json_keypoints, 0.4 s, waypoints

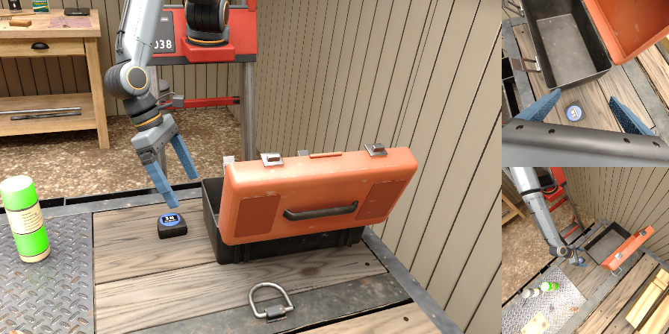R 624 -207 158, 26 37 -89, 85 -52 3, 120. Camera 1423 -349 713, -80 31 -52, 32 94 7
{"arm": {"points": [593.2, -251.2, 265.6, 564.1, -170.3, 156.3, 683.8, -243.6, 160.4]}}

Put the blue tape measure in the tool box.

{"arm": {"points": [582.4, -294.3, 223.5, 518.4, -242.4, 111.5, 658.3, -255.0, 113.8]}}
